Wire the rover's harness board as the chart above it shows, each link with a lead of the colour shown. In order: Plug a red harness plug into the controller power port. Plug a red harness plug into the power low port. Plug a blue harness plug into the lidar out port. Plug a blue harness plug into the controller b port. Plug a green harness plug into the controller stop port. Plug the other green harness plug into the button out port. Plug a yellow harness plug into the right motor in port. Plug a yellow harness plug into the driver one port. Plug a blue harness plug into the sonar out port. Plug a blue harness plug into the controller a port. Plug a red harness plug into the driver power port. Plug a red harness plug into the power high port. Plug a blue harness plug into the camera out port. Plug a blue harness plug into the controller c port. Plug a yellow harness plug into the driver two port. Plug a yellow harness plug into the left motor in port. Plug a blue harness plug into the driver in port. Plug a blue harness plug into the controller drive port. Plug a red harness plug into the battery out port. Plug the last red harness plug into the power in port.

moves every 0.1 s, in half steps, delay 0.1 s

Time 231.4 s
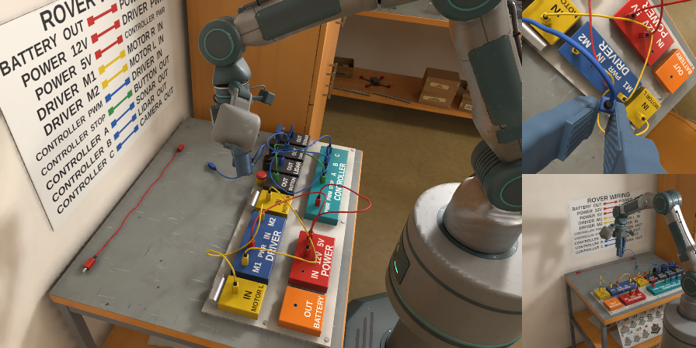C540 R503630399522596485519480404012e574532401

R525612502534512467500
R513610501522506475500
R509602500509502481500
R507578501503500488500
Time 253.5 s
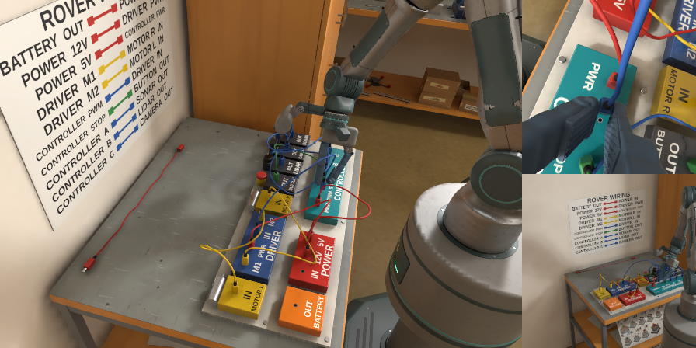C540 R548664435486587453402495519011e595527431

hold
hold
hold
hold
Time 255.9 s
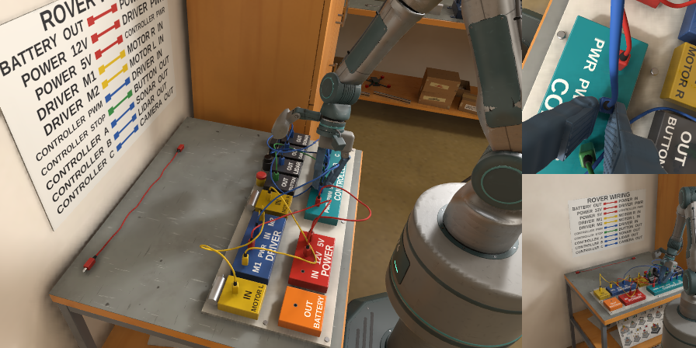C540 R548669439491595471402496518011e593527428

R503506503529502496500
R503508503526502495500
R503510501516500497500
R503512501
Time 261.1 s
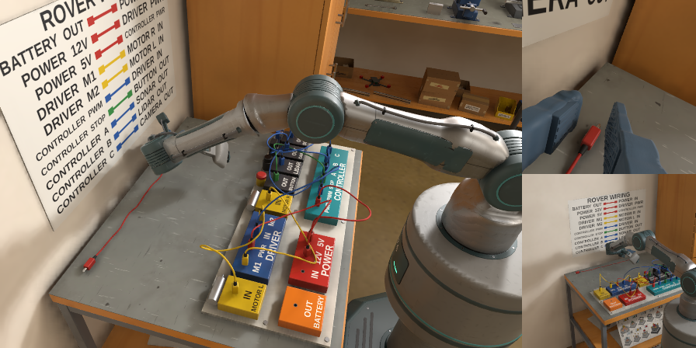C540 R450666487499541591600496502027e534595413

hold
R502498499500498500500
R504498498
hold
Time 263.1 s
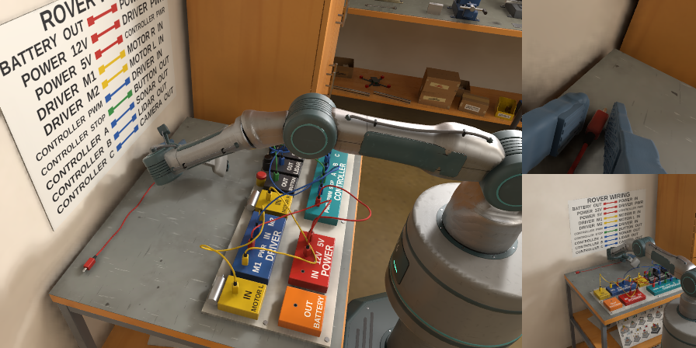C540 R449676490499541591600496502021e533606415

hold
hold
hold
hold
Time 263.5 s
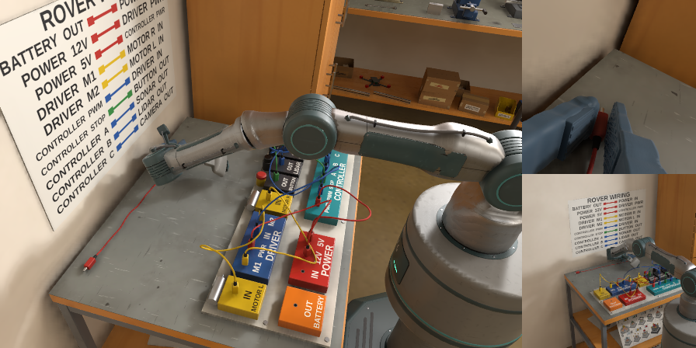C540 R449676490500541591600496502012e533607415

R503496501
R502484499
R501470497
R501458493
R501458488
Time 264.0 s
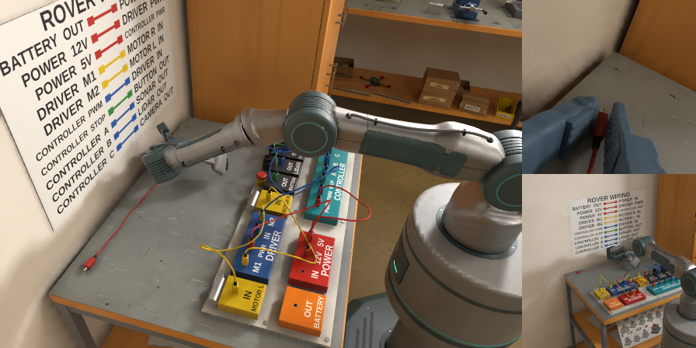C540 R449672490499541591600496503012e533603415

R500472491
hold
hold
hold
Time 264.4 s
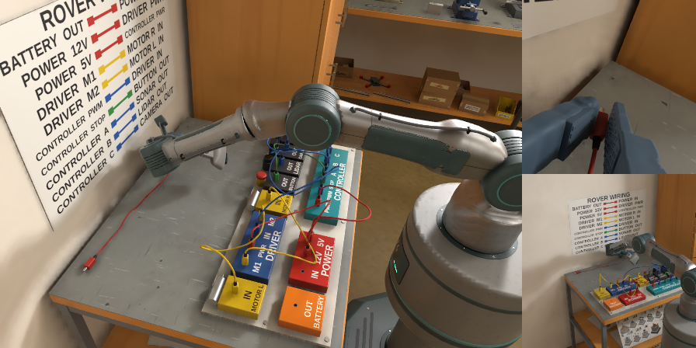C540 R448668488500541591600496502012e533601414

R504470489501498502500
R503440477501498506500
R502408464497500517500
R504396459493502529500
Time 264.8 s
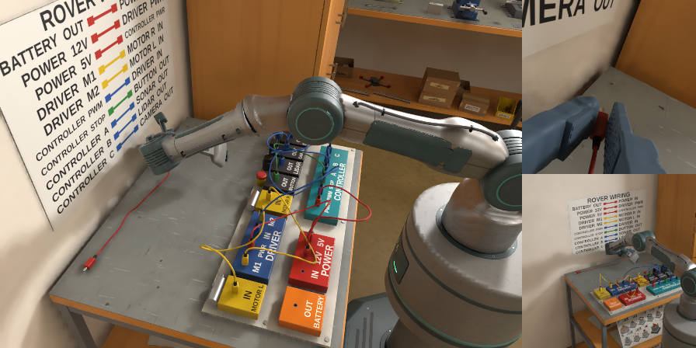C540 R448662486497540592600498504012e534594413

R506388454490502542500
R508388448488504547500
R513392442484506549500
R522398436483506549500
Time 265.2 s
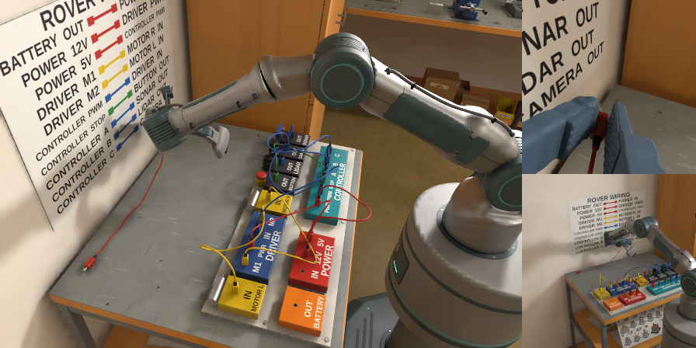C540 R449637474485544589595530501012e545564406

R531410427480506548500
R540422419477506547500
R549438413473506547500
R557450407470506546500
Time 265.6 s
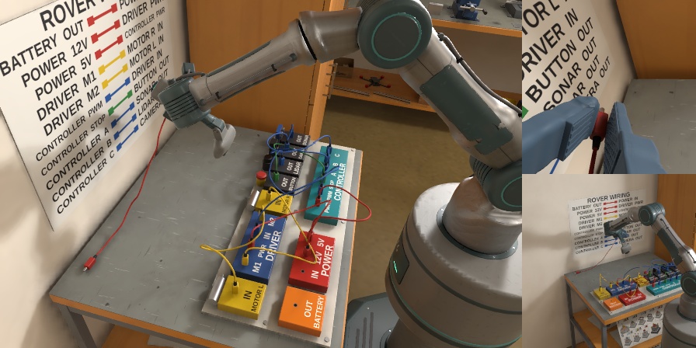C540 R456619458471548583578562491012e562542399

R562462404468508545500
R567472405463508545500
R567480405460508542500
R569484404459510540500
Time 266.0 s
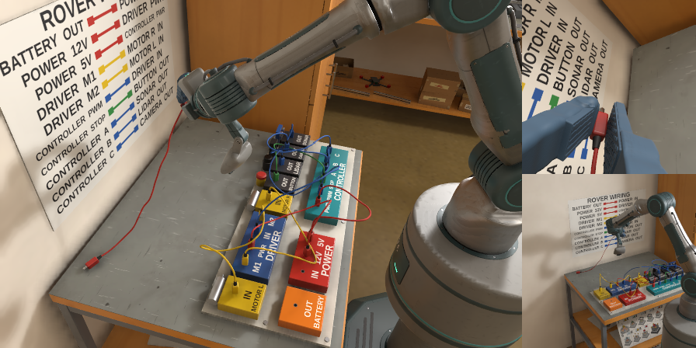C540 R469612437456555572551580470012e582527394

R568492402455512537500
R568498402453512536500
R568508402451512533500
R568518402451512528500
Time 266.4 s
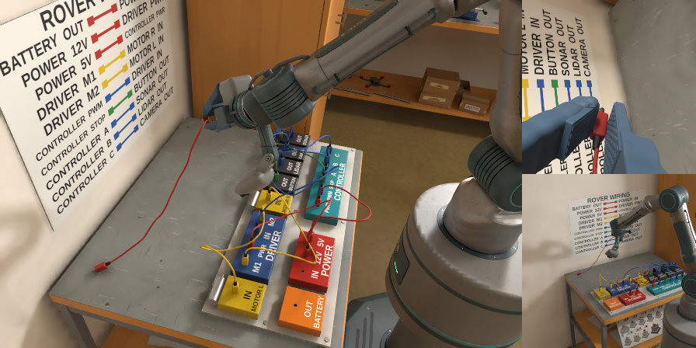C540 R483611416445561557524577440012e600519391

R568528402449512523500
R567536405449512518500
R568544406449514514500
R568552406449516509500
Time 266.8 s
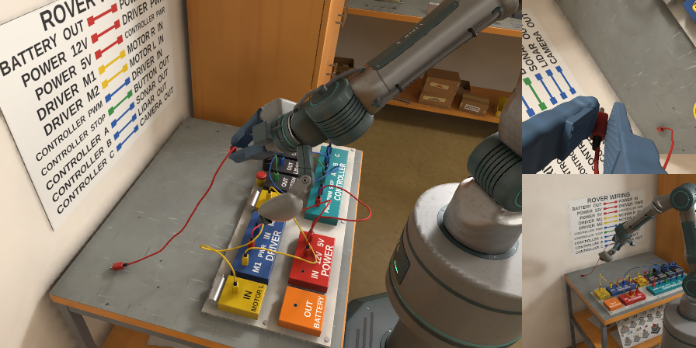C540 R497617395438568539505553415012e611516391

R567560405451516504500
R568564406452516500500
R568566406456516495500
R569570408459514492500
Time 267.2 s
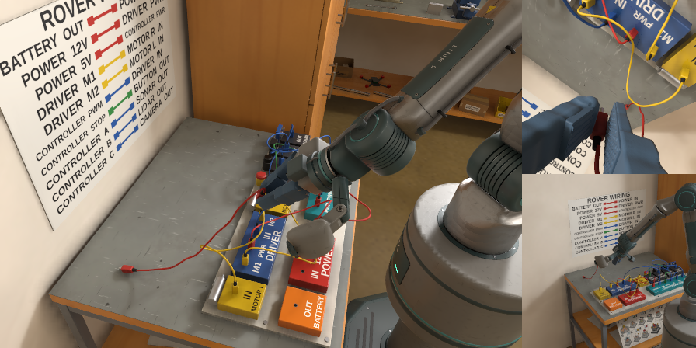C540 R511630375439577521492520402012e614516388

R565582414465514485500
R560590423470516481500
R548598437478516479500
R538602452484516479500
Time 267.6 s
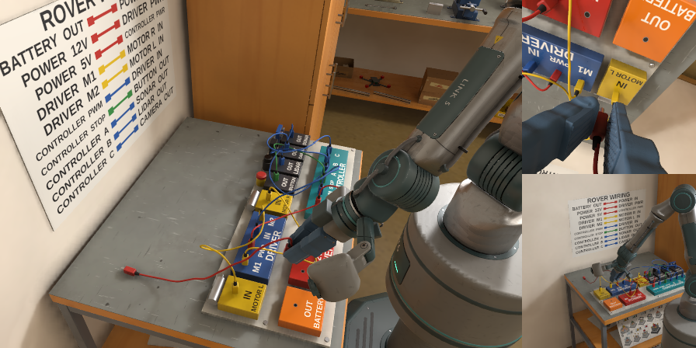C540 R523645359447585509482499402012e609517383

R525588473494510481500
R513562490501502487500
R508530499
hold
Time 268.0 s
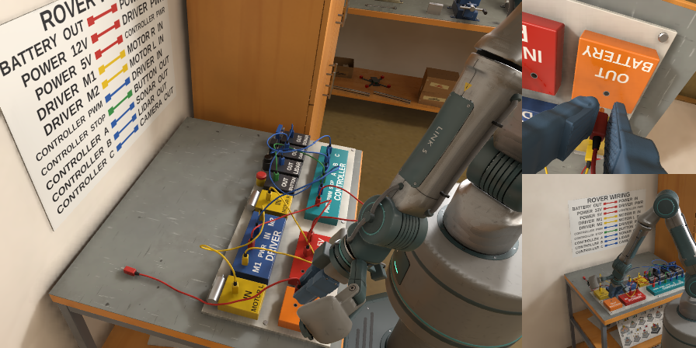C540 R528663352459591508474496403012e596524373

hold
R501498502
hold
R500502500
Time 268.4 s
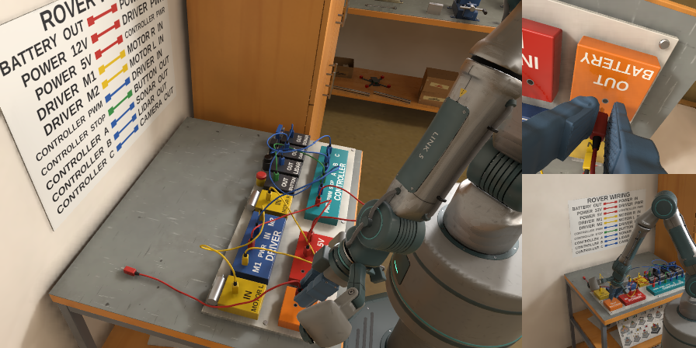C540 R529665352460591507474496403012e595524373

R500506500
R499508498501498502500
R499508498
R500508500
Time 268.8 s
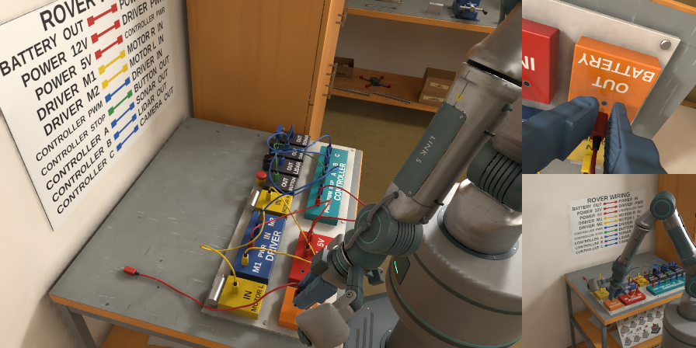C540 R528667351459591507475497403012e593525371

R501508502
R501508502
R501508502
R503506503499500492500
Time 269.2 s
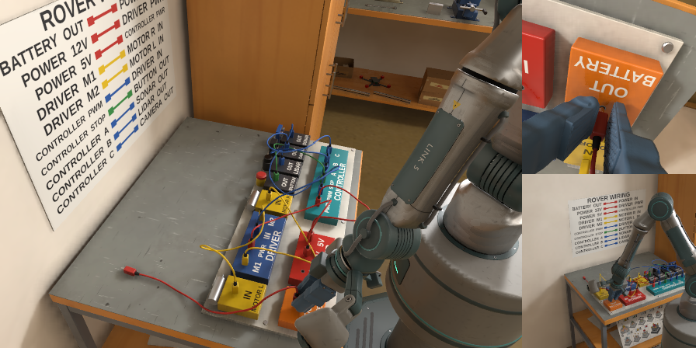C540 R528668351459591507475497403012e592526370

R503506503496500482500
R505506502494500476500
R506506499494498476500
R506506499495498478500
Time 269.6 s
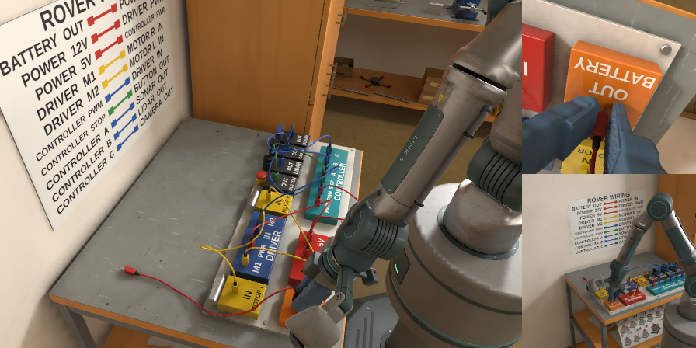C540 R528669351471595505475497403012e589527373

R508506499493500479500
R508508499493500479500
R506512499495498485500
R506516499
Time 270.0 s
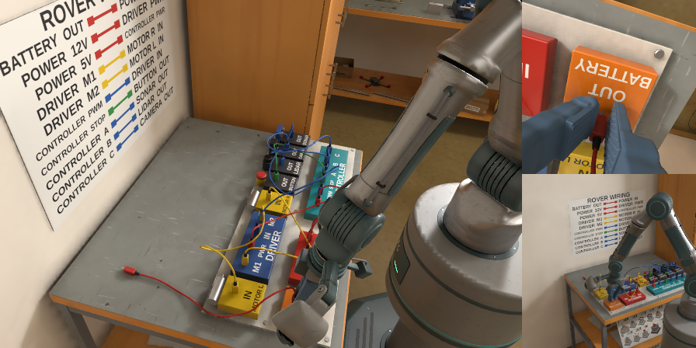C540 R528669351483598502475497403012e587527374

R506520499
R506522499
hold
R500492500500500500500
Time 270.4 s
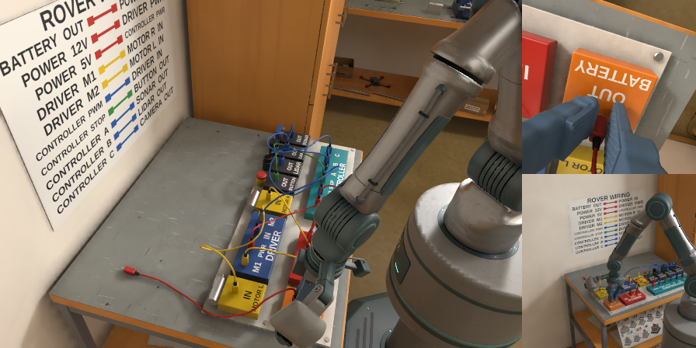C540 R529670351485599501476497403012e586528374

R500490500
hold
hold
hold
hold
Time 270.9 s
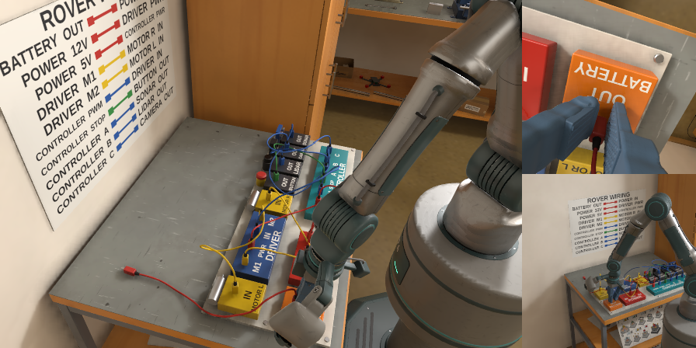C540 R529670351486599501476498403012e586528374

R502502499498500501500
R502512499
R502514499
hold
R502508499
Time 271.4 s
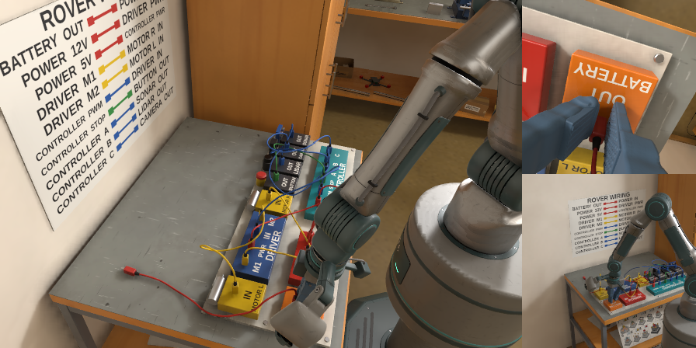C540 R529670351484599501475497403011e586528374

R502502499498500496510
R502500499498500496508
R504498498
R506492495
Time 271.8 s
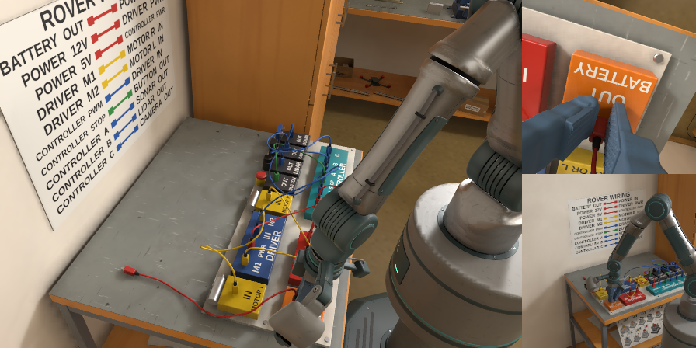C540 R529670351486599501475497403012e586528374

R513480494498500501506
R517460495498498505500
R515442495498496510500
R505416498499494518500
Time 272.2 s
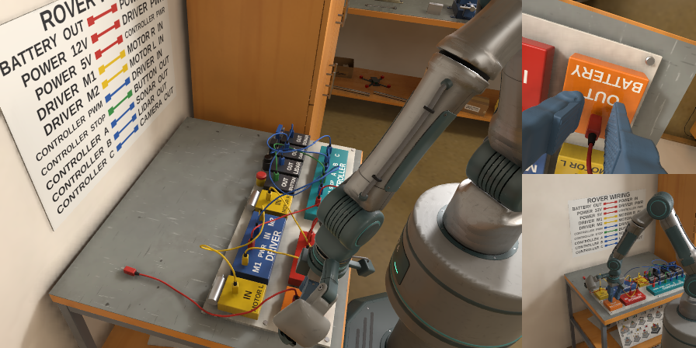C540 R531666350485599500476496403026e590526375

R492398501502496523500
R465396509504500529500
R431408518507504530500
R401430524509508531500
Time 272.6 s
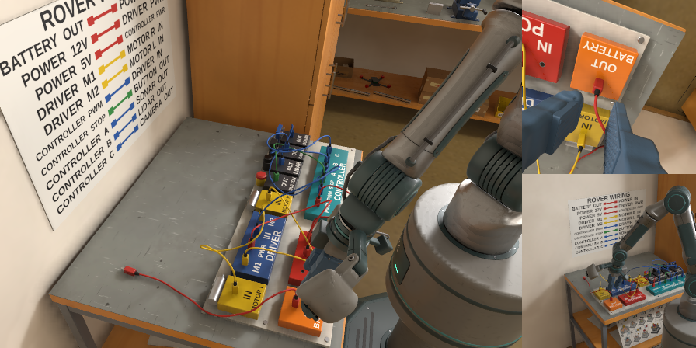C540 R526644351466594501479493402026e608518383

R389450530513512529500
R382464531515512528500
R380470531515512528500
R381474533514512531500
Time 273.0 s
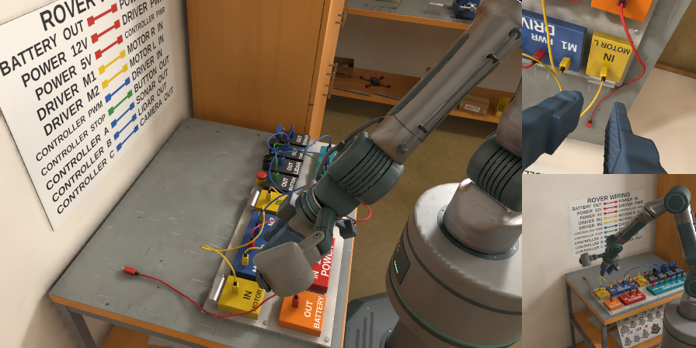C540 R506635356450586511474497404026e603519382

R381478533515512533500
R380482531513510534500
R380486530511508535500
R380494531509506535500
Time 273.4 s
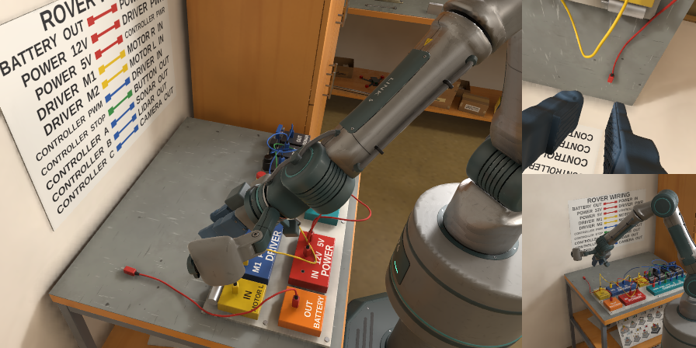C540 R480631362435572523466499406026e590525378

R382506531508504534500
R392534528506500528500
R408562524506498524500
R433590517505494517500
